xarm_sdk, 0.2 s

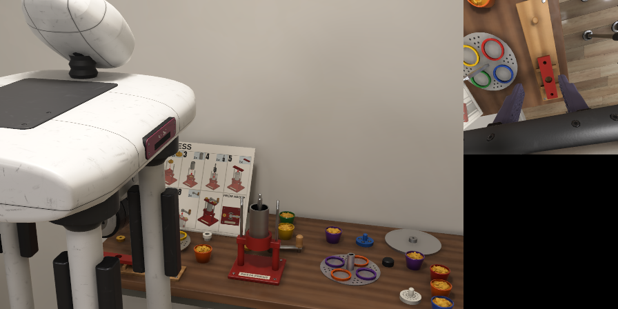R 591 93 171, 0 -1 -100, -100 2 0, 54. Base. Camera -791 -505 874, 92 21 -33, 23 -97 1
arm.set_servo_cartesian([590.8, 92.7, 170.7, 180.0, -0.3, -91.0])
arm.set_gripper_position(417)
base.move(0.0, 0.0, 0.0)

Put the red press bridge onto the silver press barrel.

arm.set_servo_cartesian([584.2, 131.0, 124.4, 179.9, 0.0, -91.0])
base.move(0.2, -0.2, 0.0)
